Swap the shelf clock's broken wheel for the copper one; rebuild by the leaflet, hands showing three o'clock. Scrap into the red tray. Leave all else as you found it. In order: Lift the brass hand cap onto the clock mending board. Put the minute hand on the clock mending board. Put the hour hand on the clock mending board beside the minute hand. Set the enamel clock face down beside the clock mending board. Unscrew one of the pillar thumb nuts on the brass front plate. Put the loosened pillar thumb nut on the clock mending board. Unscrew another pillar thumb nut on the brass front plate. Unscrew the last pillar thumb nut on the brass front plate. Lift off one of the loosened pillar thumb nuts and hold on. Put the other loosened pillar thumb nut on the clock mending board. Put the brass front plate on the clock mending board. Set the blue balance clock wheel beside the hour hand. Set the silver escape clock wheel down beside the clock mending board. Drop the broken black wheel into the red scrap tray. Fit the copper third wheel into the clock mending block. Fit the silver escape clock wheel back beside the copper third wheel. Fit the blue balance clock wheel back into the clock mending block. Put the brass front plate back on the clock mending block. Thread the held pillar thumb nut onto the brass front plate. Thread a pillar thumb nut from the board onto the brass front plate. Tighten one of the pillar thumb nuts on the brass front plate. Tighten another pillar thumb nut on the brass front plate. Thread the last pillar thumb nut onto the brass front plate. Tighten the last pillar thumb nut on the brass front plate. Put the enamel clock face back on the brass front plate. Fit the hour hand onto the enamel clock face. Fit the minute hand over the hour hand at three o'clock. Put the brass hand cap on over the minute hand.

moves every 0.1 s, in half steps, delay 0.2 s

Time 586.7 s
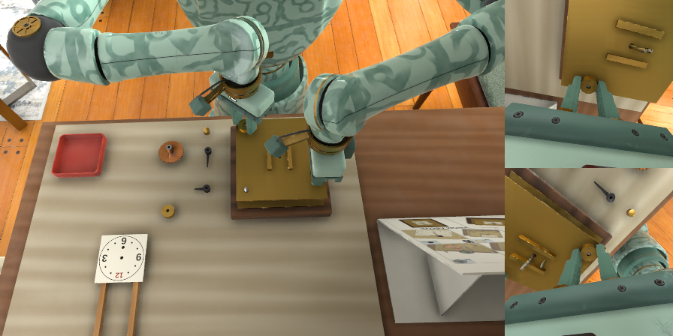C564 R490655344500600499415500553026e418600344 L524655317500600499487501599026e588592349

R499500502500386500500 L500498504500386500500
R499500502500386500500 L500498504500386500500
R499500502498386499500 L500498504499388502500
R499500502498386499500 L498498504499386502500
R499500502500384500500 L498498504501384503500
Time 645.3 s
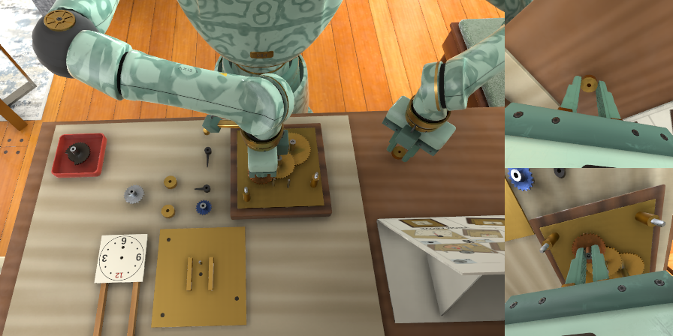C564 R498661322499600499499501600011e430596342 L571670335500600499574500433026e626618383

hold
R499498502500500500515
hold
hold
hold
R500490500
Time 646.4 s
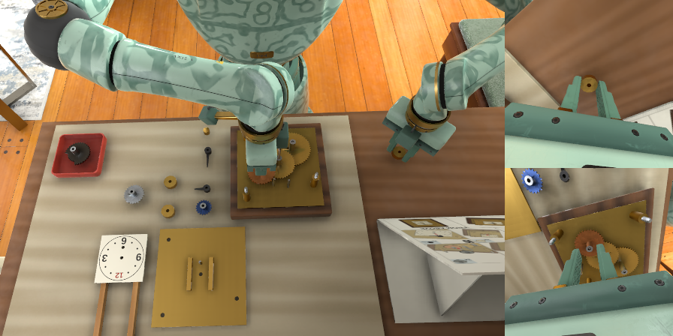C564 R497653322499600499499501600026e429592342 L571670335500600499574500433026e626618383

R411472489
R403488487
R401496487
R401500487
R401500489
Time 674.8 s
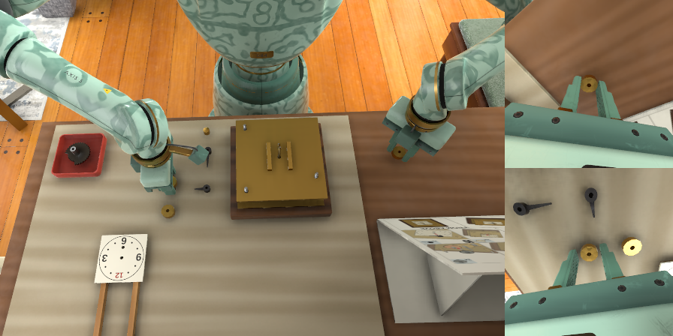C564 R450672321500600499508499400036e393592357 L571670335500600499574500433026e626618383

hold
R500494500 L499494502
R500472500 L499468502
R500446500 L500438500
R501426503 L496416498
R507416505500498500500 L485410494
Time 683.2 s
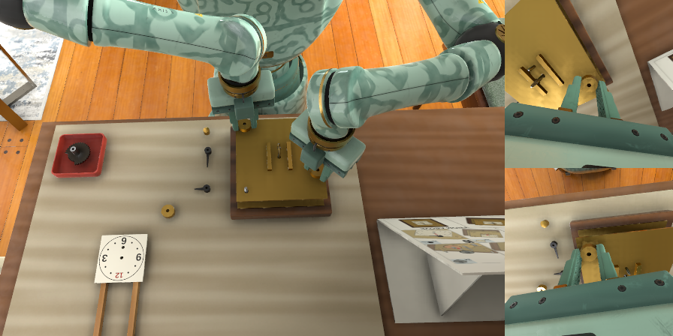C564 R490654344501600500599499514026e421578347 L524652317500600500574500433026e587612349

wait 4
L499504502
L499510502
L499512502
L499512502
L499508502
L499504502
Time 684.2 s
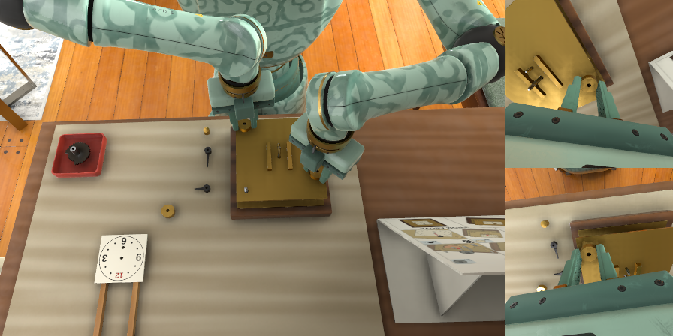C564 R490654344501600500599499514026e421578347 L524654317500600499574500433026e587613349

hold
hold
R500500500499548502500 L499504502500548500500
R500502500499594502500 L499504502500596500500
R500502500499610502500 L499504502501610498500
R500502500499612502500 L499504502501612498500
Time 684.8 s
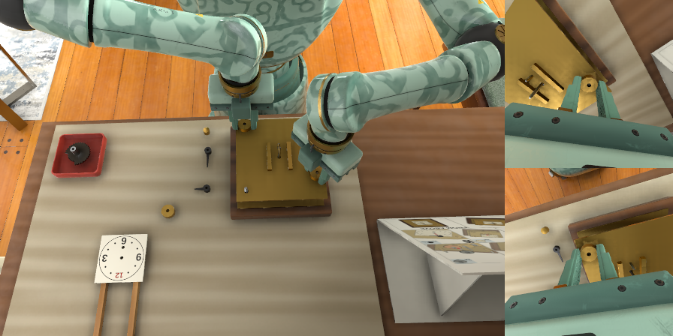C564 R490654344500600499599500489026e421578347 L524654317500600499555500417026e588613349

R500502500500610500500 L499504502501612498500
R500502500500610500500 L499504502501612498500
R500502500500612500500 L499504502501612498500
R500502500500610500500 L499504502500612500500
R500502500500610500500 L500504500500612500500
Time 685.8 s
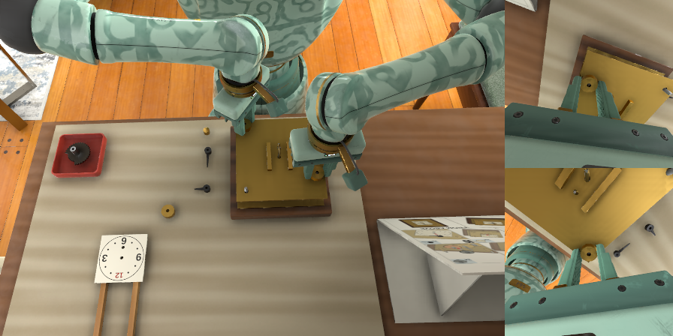C564 R490654344500600499437499422026e419587345 L524654317500600500400500497026e589598349

R500502500501610498500 L497504501498612499500
R500502500500610500500 L497504501500612500500
R500502500500610500500 L497504501500612500500
R500502500501610498500 L497504501500612500500
R500502500501610498500 L497504501500612500500
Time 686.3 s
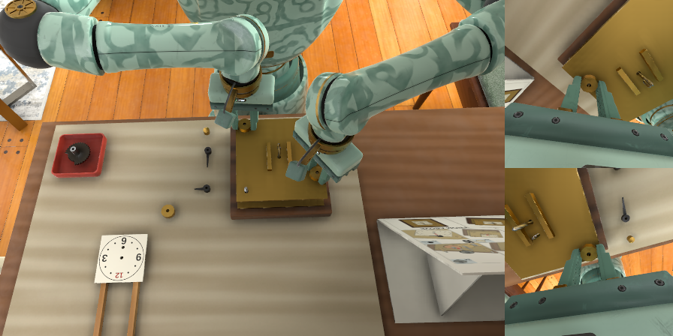C564 R490654344499600499404500528026e418595344 L525654317500600499459500591026e589591350

R500502500500612500500e498524499 L497504503500614500500
R500502500500610500500 L497504503500612500500e496492500
R500502500498610499500 L497504503500612500500
R500502500498610499500 L497504503500612500500
R500502500499604497500 L497504503500606500500
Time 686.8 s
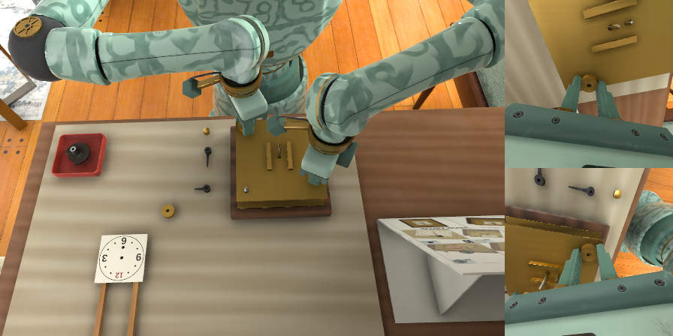C564 R490655344499600499468500595026e418601344 L525654316500600499551501586026e588588350

R500502500499564497500 L496504505500566500500
R500502500500520500500
R500502500500504500500
hold
hold
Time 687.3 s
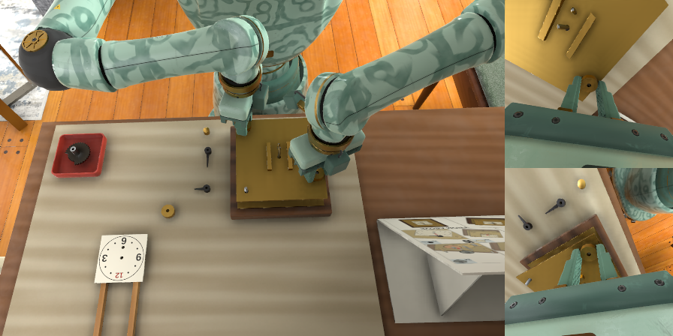C564 R490655344500600499528501596026e418607344 L524654316500600499591501542026e587586350

R500500500500500500500 L500498500500500500500
hold
hold
hold
R500498500500500500500
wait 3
R500500500500490500510 L499500502500492500510
R500500500500448500500 L499502502502454501500
R500502500500406500500 L498504504502412501500
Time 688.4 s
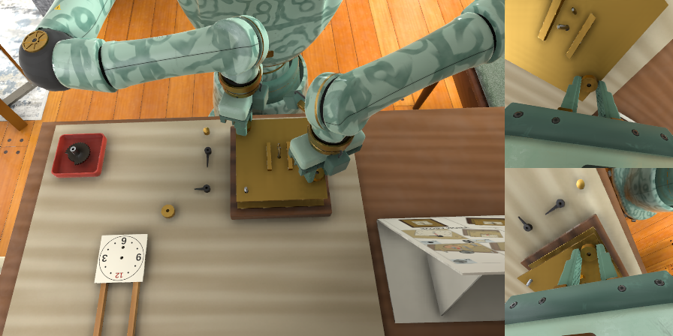C564 R490655344500600499529501596026e418607344 L524654316500600499591501542026e587586350

R502500501500390500500 L498502504500392500500
R501500503500388500500 L499500502500388500500
R499498502500388500500 L499500502500388500500
R499498502500388500500 L501500503500390500500
R499498502498390499500 L500498500498390499500
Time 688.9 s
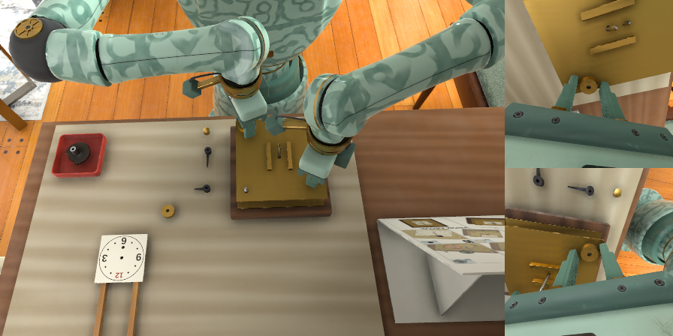C564 R490655344500600499451500587036e418600344 L524655317500600500535500594036e588589350

R499498502498390499500 L499498502498390499500
R500498500500390500500 L499498502499390502500
R502498501500388500500 L500500500499388502500
R502498501500388500500 L500500500500388500500
R499500502500388500500 L499498502500388500500
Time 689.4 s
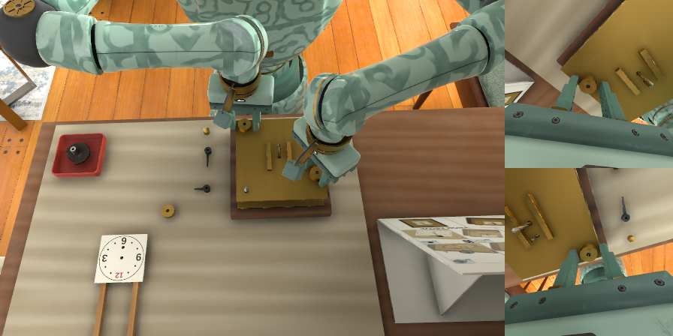C564 R490655344500600499400500498036e418592345 L524655317500600500434500575036e589593349

R497500501500388500500 L499498502500388500500
R499498502500390500500 L502498501500390500500
R499498502500388500500 L500498500500388500500
R500498500500388500500 L499500502500388500500
R499498502500388500500 L499498502500388500500
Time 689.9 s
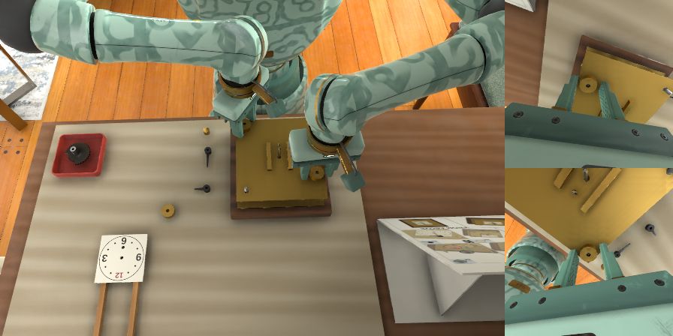C564 R490655344500600499454499411036e419586345 L524655317500600500402500478036e589598349

R500498500500390500500 L500498500500390500500
R501498503500390500500 L500498500498390499500
R501498503500388500500 L499500502498388499500
R499500502500388500500 L499500502499388502500
R500498500500388500500 L500498500499388502500
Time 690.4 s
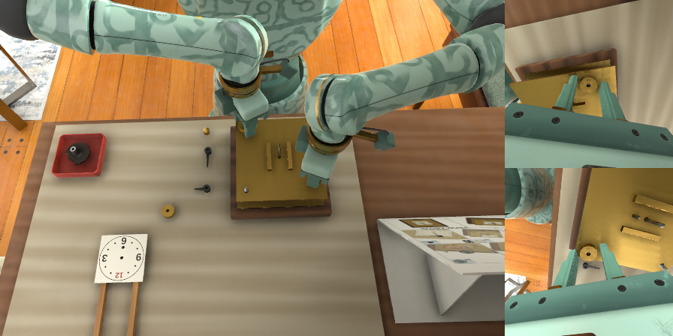C564 R490655344500600499565499424036e421580346 L524654317500600499484499401036e589606349

R500498500500388500500 L500498500500390500500e495532502
R500498500500396500500 L499500502500398500500
R499500502500436500500 L499500502500436500500
R499500502 L499498502500478500500
R500498500500498500500
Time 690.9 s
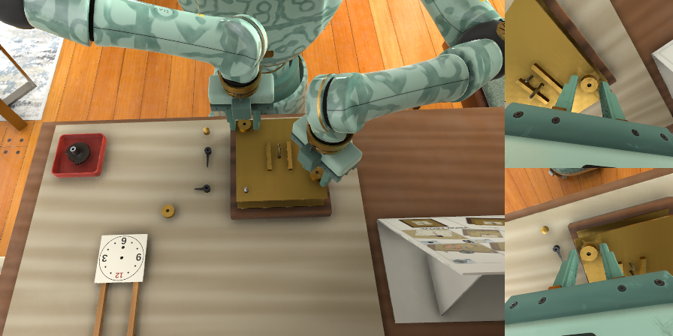C564 R490654344500600499600500508036e422577347 L524654317500600499570500429036e588612350

hold
hold
R499500502499548502464 L500500500500548500464
R499500502499596502500 L502500501500596500500
R499500502500610500500 L501500503500610500500
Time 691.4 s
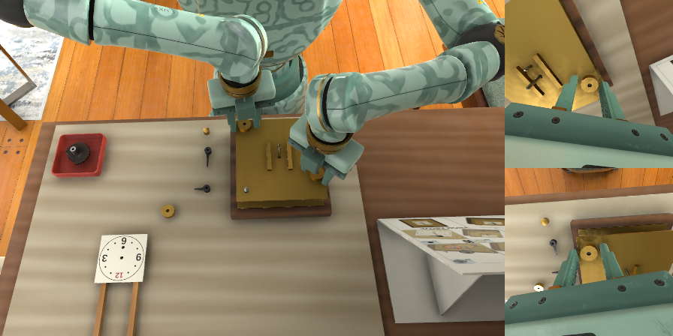C564 R490654344500600499600500503026e422577347 L524654317500600499566500425036e588612349

R499500502500612500500 L501500503501612498500
R499500502500612500500 L501500503501612498500
R499500502498612499500 L501500503501612498500
R502500501498610499500 L502500501501610498500
R502500501500612500500 L502500501500612500500
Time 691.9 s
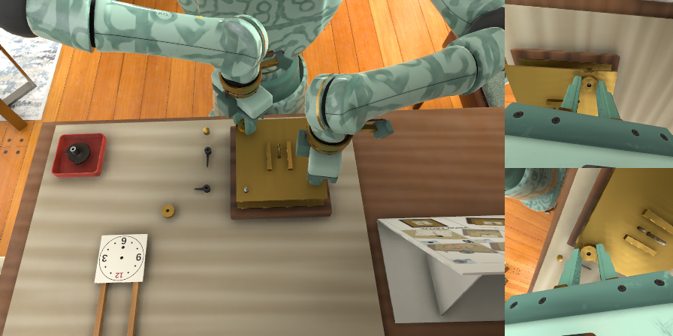C564 R490655344499600499550500414025e420581346 L524654317500600500466500406025e589604349

R502500501498612499500 L500500500498612499500
R502500501498612499500 L500500500499612497500
R502500501498610499500 L500500500499612497500
R502500501498612499500 L500500500500612500500
R500500500498612499500 L498500499500610500500
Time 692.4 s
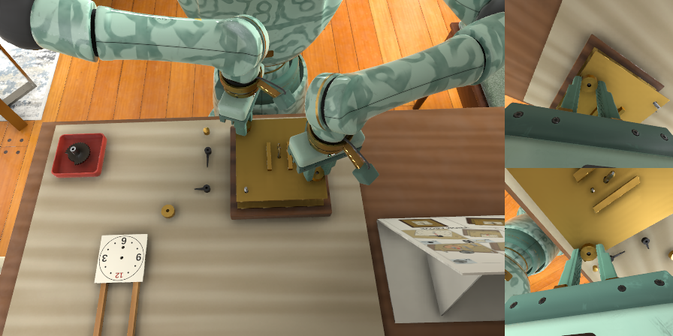C564 R489655344499600499448499415025e419586345 L524654317500600500401500486025e589597349

R500500500498610499500 L498500499498610499500
R500500500498612499500 L498500499498612499500
R500500500498612499500 L498500499500614500500
R500500500498612499500 L497500501500612500500
R500500500498612499500 L497500501498610499500
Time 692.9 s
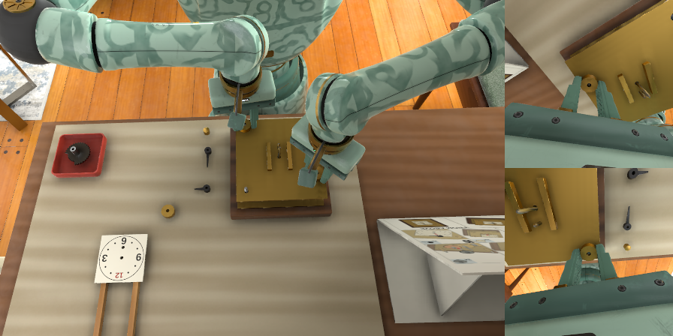C564 R490655344499600499400499506025e418593345 L525654317500600500440500580025e589592350

R500500500500610500500 L497500501500612500500
R500500500500612500500 L497500503500614500500
R500500500500612500500 L497500503500612500500
R500500500498612499500 L497500503500612500500
R500500500498612499500 L497500503500612500500
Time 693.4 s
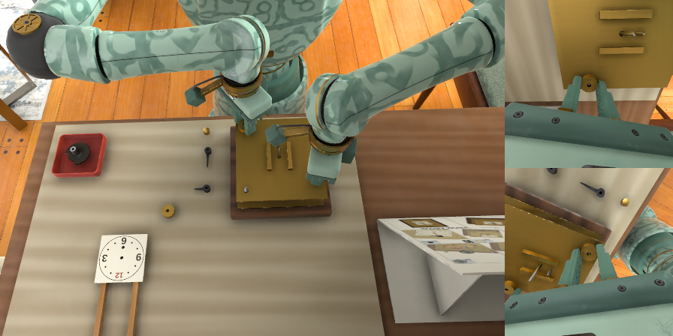C564 R490655344499600499448500585025e418599344 L525654316500600499532501595025e588588350

R500500500500604500500 L496500505500604500500
R500500500498564499500e497512501 L496500505500564500500
R500500500498520499500 L498500506500522500500e501508498
hold
hold
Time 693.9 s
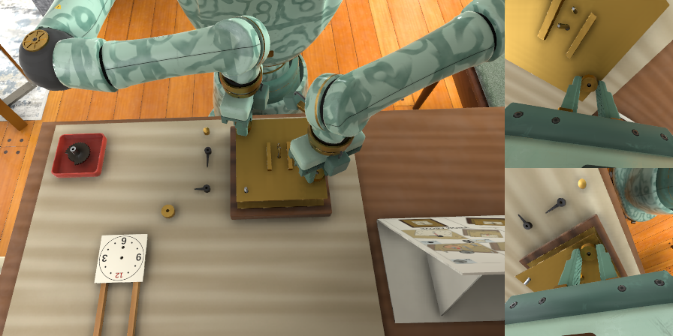C564 R490655344499600499528501596025e418606344 L524655316500600499591501540025e587585350

R499498502500500500500 L499498502500500500500
hold
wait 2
R499500502500452500511 L498500504502450501510
R500500500500404500500 L498500506502402501500
R500500500500388500500 L498500506500390500500
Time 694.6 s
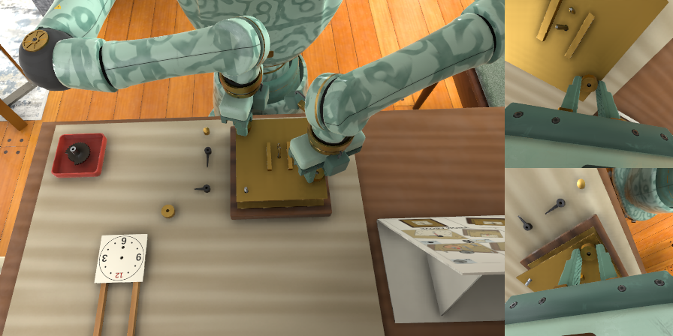C564 R490655344499600499523501597025e418606344 L524655316500600499589501545025e587586350

R499498502500388500500 L499500502500390500500
R499498502500390500500 L500500500499390502500
R499498502500390500500 L500500500499388502500
R499498502500388500500 L499498502500388500500
R500498500500388500500 L499498502500390500500
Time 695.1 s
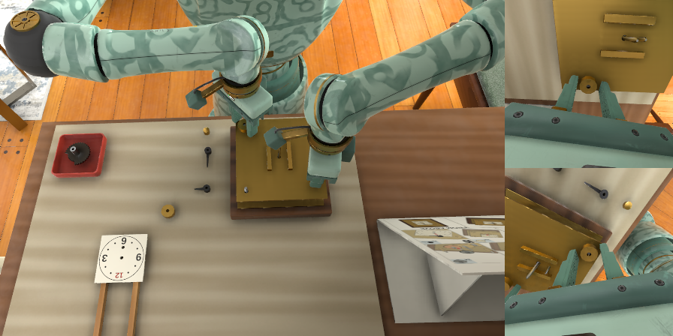C564 R490655344499600499419500559036e418597344 L524655317500600499493501600035e588590350

R500498500500390500500 L500498500500390500500
R501500503500390500500 L500500500500390500500
R501500503500390500500 L499500502500390500500
R500498500500390500500 L499498502497390501500
R500498500500390500500 L502498501498390499500
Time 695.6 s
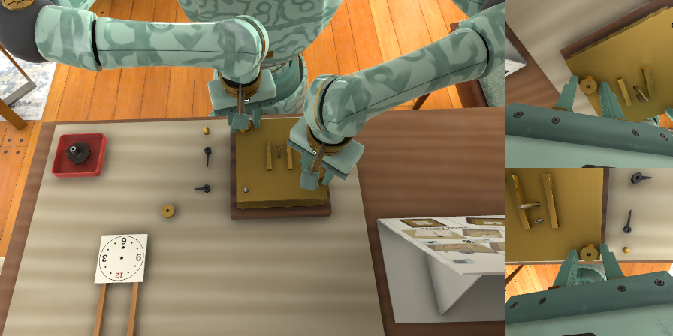C564 R490655344499600499410499457036e419589345 L524655317500600500409500542035e589595349

R499498502500390500500 L500498500500388500500
R499498502500388500500 L499500502499388502500
R500498500500388500500 L499500502500388500500
R499500502502390501500 L499498502500390500500
R499500502502388501500 L499498502500390500500
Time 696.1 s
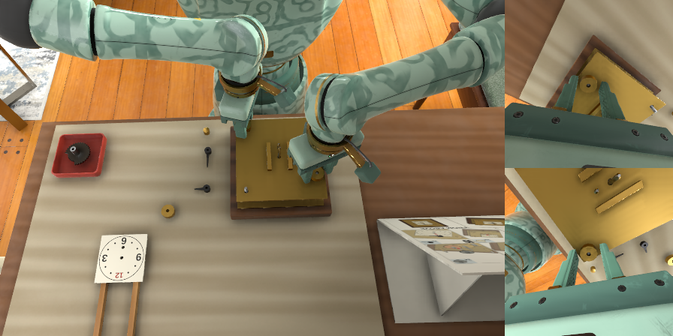C564 R490655344500600499483499401036e420585346 L524655317500600499414499450035e589600349

R502498501500390500500 L500500500499390502500
R500498500500390500500 L500500500499390502500
R499498502500388500500 L500498500500388500500
R499498502500388500500 L499498502500388500500
R499500502500390500500 L499500502500390500500
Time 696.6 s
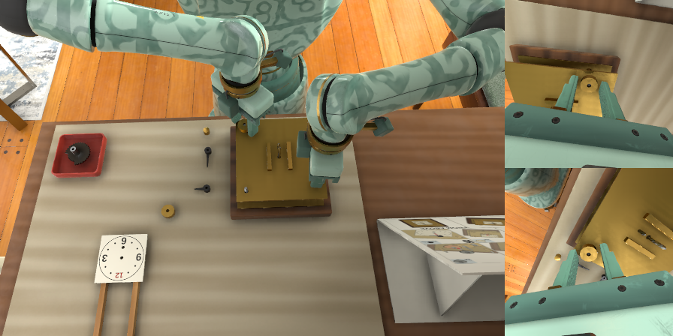C564 R490655344500600499585500447036e421579347 L524655317500600499514500401035e589607349

R500498500500396500500 L500500500500396500500
R500498500502436501500 L500500500500436500500
R499500502502478501500
L499498502500498500500
hold
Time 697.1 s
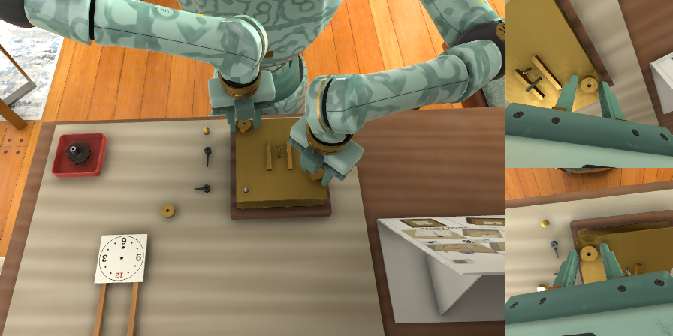C564 R490655344500600500599500516036e422577347 L524655317500600500575500434035e588612349

R500498500498510499464 L499498502500508500465
R500498500497548501500 L501500503500548500500
R501500503500590500500 L498500504500590500500
R499500502500608500500 L501500503500608500500
R499500502500612500500 L501500503501614498500
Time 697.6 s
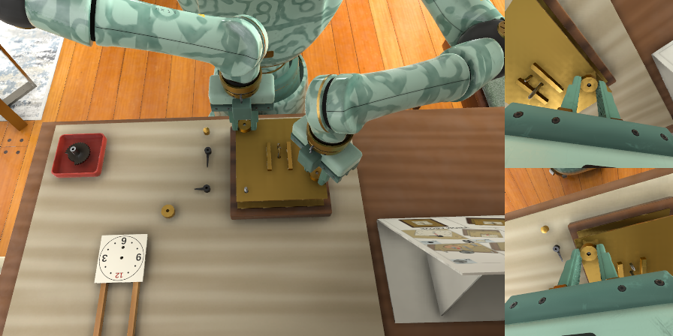C564 R490655344499600499600500490026e422577347 L524655317500600499557500418026e588611349

R501500503500612500500 L501500503501612498500
R501500503500610500500 L501500503501610498500
R501500503498610499500 L502500501501610498500
R502500501498610499500 L500500500501610498500
R502500501498612499500 L500500500498612499500e500484500
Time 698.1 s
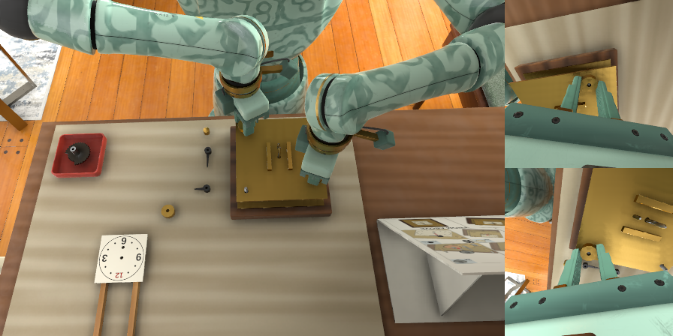C564 R489655344499600499529499404026e420582346 L524655317500600500445499416026e589602349

R502500501499612497500 L500500500498612499500
R502500501498610499500 L500500500500612500500
R502498501498612499500 L500500500500612500500
R502498501498612499500 L498500499498610499500
R500498500498610499500 L498500499498610499500
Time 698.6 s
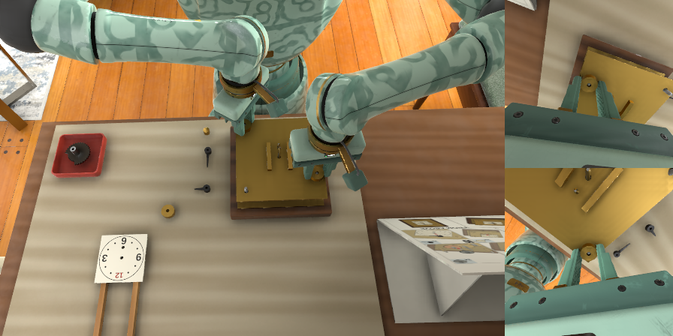C564 R489655344499600500430499429026e419588345 L524655317499600500400499508026e589597349

R500498500498612499500 L498500499498612499500
R500498500498612499500 L497500501498612499500
R500498500498612499500 L497500501498612499500
R500498500498610499500 L497500501498612499500
R500498500498610499500 L497500501498610499500
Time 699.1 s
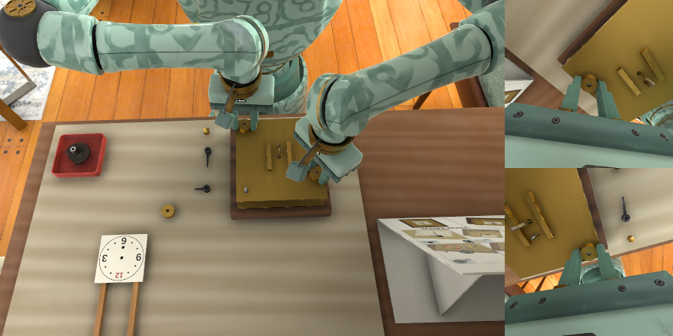C564 R490655344499600499404500528026e418595344 L525655317499600500460500591026e589591350

R500498500500612500500 L497500503498612499500
R500498500498612499500 L497500503498612499500
R500498500498610499500 L497500503500612500500
R500498500499610497500 L496500505500612500500
R500498500499602497500 L496500505500602500500
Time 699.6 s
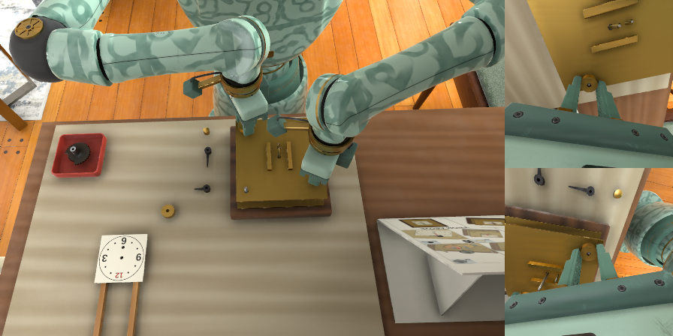C564 R490655344499600499478501598026e418603344 L525655316500600499561501579026e588587350

R500498500498564499500 L496500505500564500500
L498500506
R500498500500502500500
hold
hold
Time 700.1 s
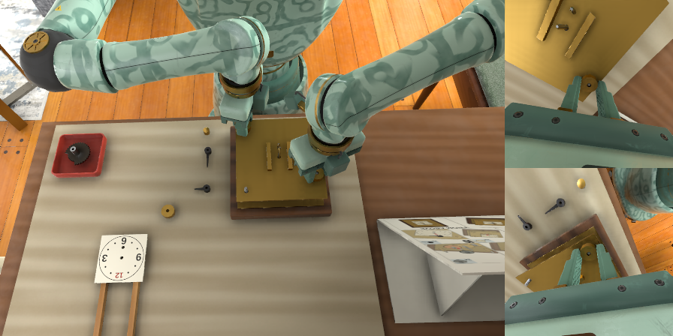C564 R490655344499600499528501596026e418607344 L524655316500600499591501541026e587585350

R499498502500500500500 L499498502500500500500
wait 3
R499498502500450500510 L498500504500452500510
R500498500500404500500 L498500506502404501500
R500498500500390500500 L498500504502388501500
R499500502500390500500 L499500502500390500500
R499500502500388500500 L499500502498390499500
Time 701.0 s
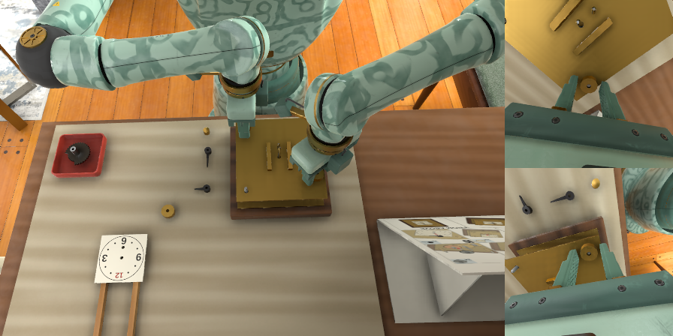C564 R490655344499600499482501598036e418602344 L524655317500600500563500577036e587587350

R499498502500388500500 L499498502500388500500
R500498500500388500500 L500498500499388502500
R500498500500390500500 L500498500499390502500
R499498502500390500500 L499500502500390500500
R499498502500390500500 L500500500500390500500
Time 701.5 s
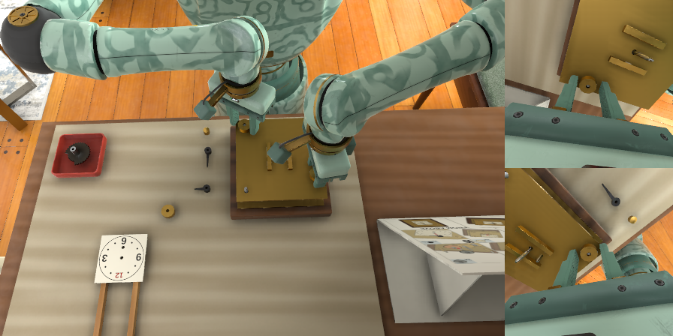C564 R490655344500600499409500541036e418596344 L524655317500600500473500596036e588590350

R501500503500390500500 L499498502500390500500
R501500503500390500500 L501498503500390500500
R500498500500390500500 L502500501500390500500
R500498500500388500500 L500500500500388500500
R499498502500388500500 L500498500500388500500
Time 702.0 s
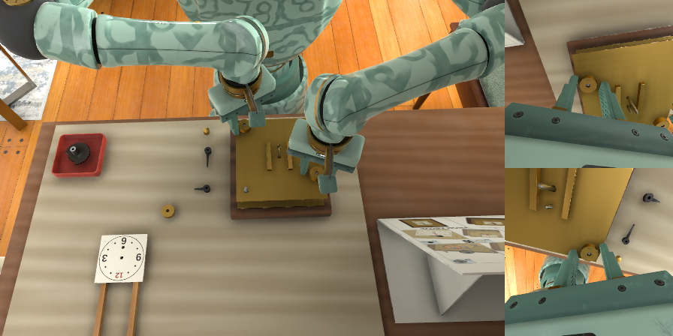C564 R490655344499600499420499440036e419589345 L524655317500600500403500523036e589595349

R499498502500390500500 L499498502500390500500
R499500502500390500500 L499498502498390499500
R500498500500390500500 L500500500498390499500
R499498502502390501500 L499500502499390502500
R500498500500390500500 L499498502499390502500
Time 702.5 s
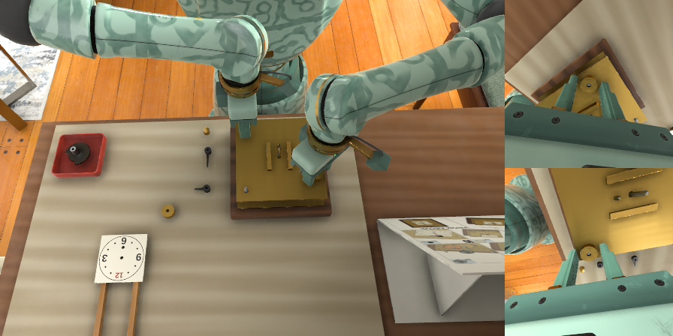C564 R490655344500600499525499403036e420582346 L524655317500600499442499419036e589602349

R502500501500390500500 L499498502502392501500
R499498502499390502500 L499500502502390501500
R499498502500390500500 L500500500500390500500
R499498502502398501500 L500498500500398500500
R500500500500438500500 L499498502500436500500
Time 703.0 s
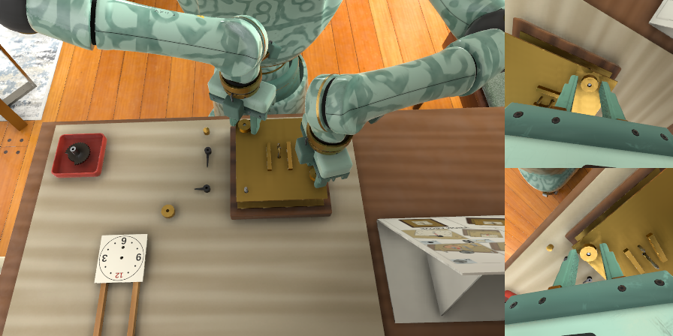C564 R490655344499600499594500465036e422578347 L524655317499600500534500406036e589607349

R500500500500478500500
L499500502500498500500
hold
R501498503500510500464 L500500500500508500464
R501498503500548500500 L500500500500548500500
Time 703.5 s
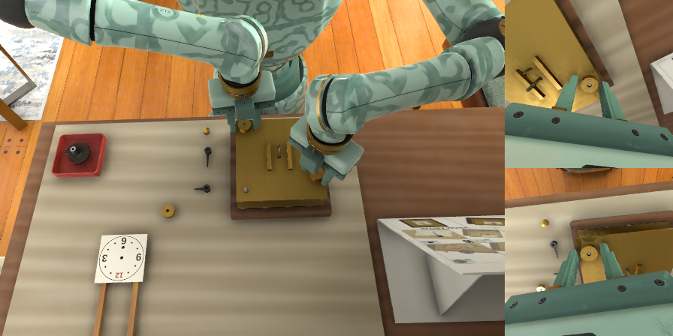C564 R490655344500600499599500514036e422577347 L524655317500600500575500433036e588610349

R500500500500590500500 L498498504500590500500
R500500500500610500500 L499498502500610500500
R500500500500612500500 L501498503500612500500
R500500500498610499500 L501498503498610499500
R500500500498610499500 L501500503499610497500
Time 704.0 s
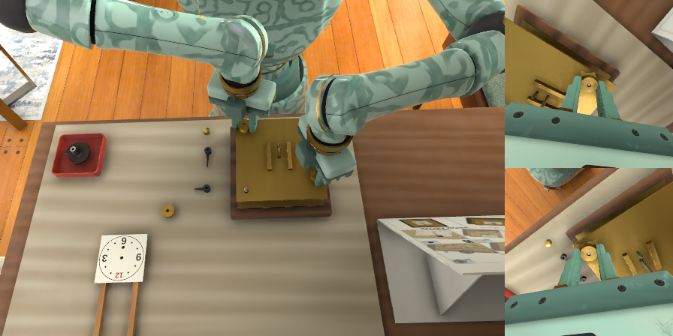C564 R490655344500600499586500448026e421580346 L524655317499600500515500401025e589605349

R500500500500610500500 L499500502499610497500
R500500500500612500500 L500500500499612497500
R500500500498612499500 L500500500500612500500
R500500500498612499500 L500500500500610500500
R500500500498610499500 L500500500498610499500
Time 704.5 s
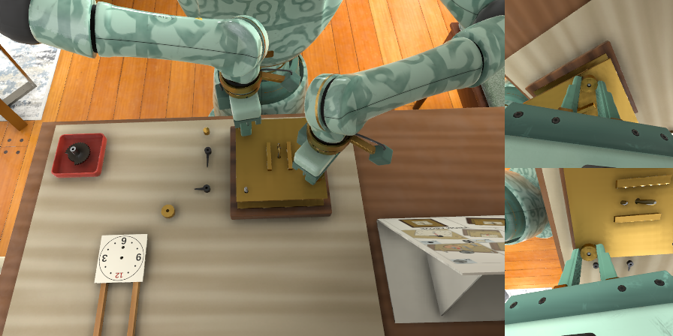C564 R490655344499600499507499400025e420584346 L524655317500600500428499431025e589599349

R500500500498610499500 L500500500498612499500
R500500500498612499500 L498500499498612499500
R500500500500612500500 L498500499498612499500
R500500500500610500500 L498500499499610497500
R500500500498610499500 L497500501499610497500
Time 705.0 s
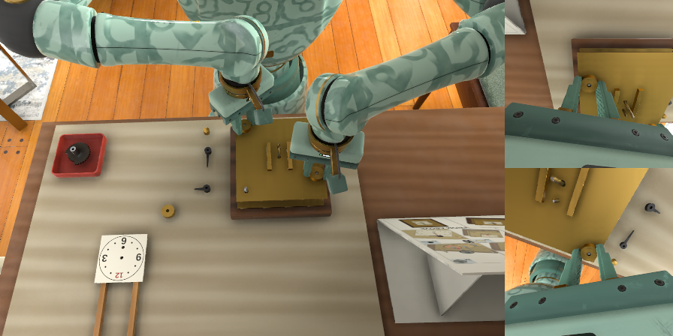C564 R490655344500600499416499446025e419590345 L524655317499600500405499530025e589594350

R500500500498610499500 L497500501500610500500
R500500500500612500500 L497500501500612500500
R500500500500610500500 L497500501500610500500
R500500500500610500500 L497500503500612500500
R500500500500612500500 L497500503500612500500
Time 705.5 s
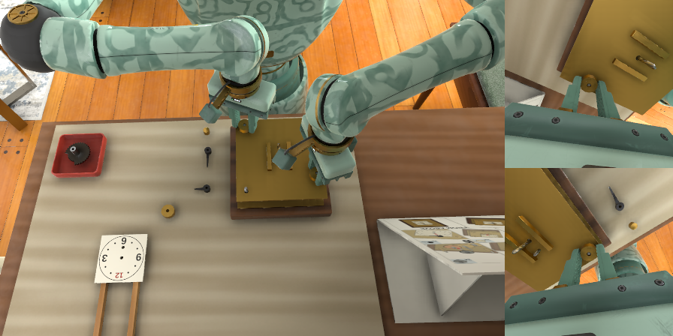C564 R490655344499600499418500557025e418598344 L525655317500600500491500600025e588588350

R500500500498610499500 L497500503500610500500
R500500500498612499500 L497500503500612500500
R500500500498604499500 L496500505500602500500
R500500500499564497500 L498500506500564500500
hold
